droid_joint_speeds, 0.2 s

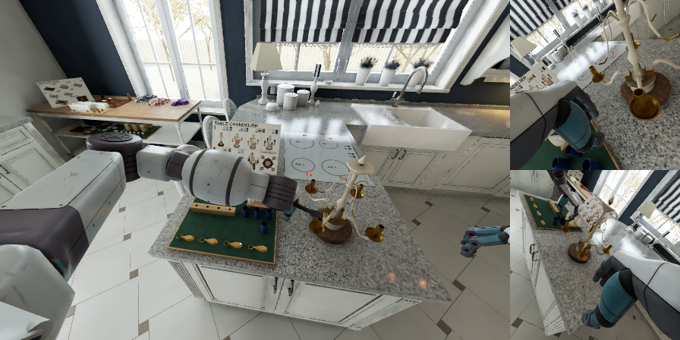R joints 118 108 -111 120 103 -57 -33, 426 -523 244, 0 0 -100, 77 64 0, 69, tips 22 13 154, 30 103 155, 6 102 155. L joints 88 35 -99 125 35 -79 87, 556 -21 146, 2 0 -100, -98 18 -2, 35, tips 22 -31 153, 29 -85 154, 6 -87 154. Torso joints 556. Base. Head 13 40. Camera 129 19 696, 75 17 -64, 22 -98 0

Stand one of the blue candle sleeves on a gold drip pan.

[0.00, 0.00, 0.01, 0.00, 0.00, 0.00, 0.00, 0.42, 0.000, 0.000, 0.000, 0.000, 0.000, 0.000, 0.000, 0.000, 0.000, 0.02, 0.50, -0.10, -0.04, -0.03, 0.53, -0.46, 0.66, 0.000, 0.000, 0.000, 0.000, 0.000, 0.000, 0.000, 0.000, 0.000, -0.002, 0.000, 0.000, 0.00, 0.00, 0.00]
